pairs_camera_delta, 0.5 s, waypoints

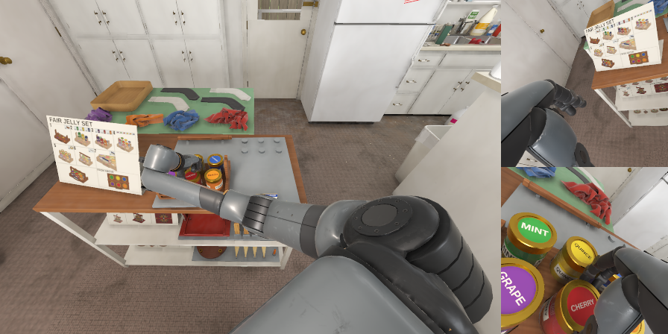R -242 33 769, 1 70 72, 35 -67 65, 68, tips 12 6 123, 27 90 125, 6 91 124, -14 42 56. L -554 186 164, 0 69 72, 57 59 -57, 96, tips 17 13 122, 29 -106 123, 6 -107 125, -18 -107 121. Base. Head -35 46. Camera 692, 0 -69 -72

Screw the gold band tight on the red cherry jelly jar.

R: position x=+1 y=+0 z=+1 rotation rx=-0.3 ry=-25.1 rz=-25.7 grip=+3 thumb thumb_x=+5 thumb_y=-3 thumb_z=+1 index index_x=+0 index_y=+0 index_z=+0 middle middle_x=+0 middle_y=+0 middle_z=+1 ring ring_x=+0 ring_y=-2 ring_z=+10 | L: position x=+1 y=+0 z=+0 rotation rx=+0.0 ry=-0.1 rz=+0.1 | base forward=+0 left=+0 turn_left=+0.0 | head pan=+0.1 tilt=+0.0
